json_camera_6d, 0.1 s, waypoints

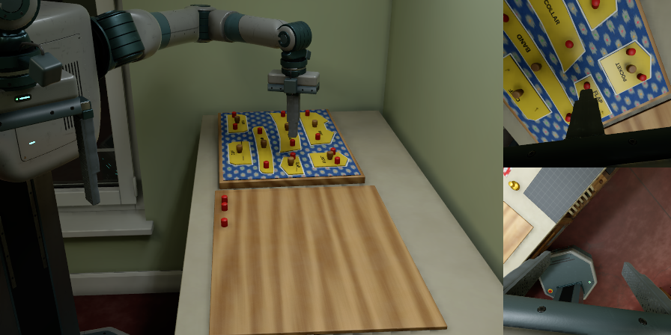R -265 53 715, 2 91 42, -79 27 -55, 128. L 113 -96 1557, 2 91 42, 96 10 -27, 0. Base. Camera 677, -2 -91 -42
{"right": {"position": [-0.265, 0.053, 0.715], "rotation": [0.608, 0.325, -0.724, -0.794, 0.267, -0.547], "gripper": 0.128}, "left": {"position": [0.113, -0.096, 1.557], "rotation": [0.288, -0.408, 0.866, 0.958, 0.102, -0.270], "gripper": 0.000}, "base": [0.000, 0.000, 0.000]}

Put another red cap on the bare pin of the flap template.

{"right": {"position": [-0.265, 0.053, 0.716], "rotation": [0.618, 0.325, -0.716, -0.786, 0.267, -0.557], "gripper": 0.128}, "left": {"position": [0.113, -0.098, 1.556], "rotation": [0.297, -0.405, 0.865, 0.955, 0.111, -0.276], "gripper": 0.000}, "base": [0.000, 0.000, -0.001]}
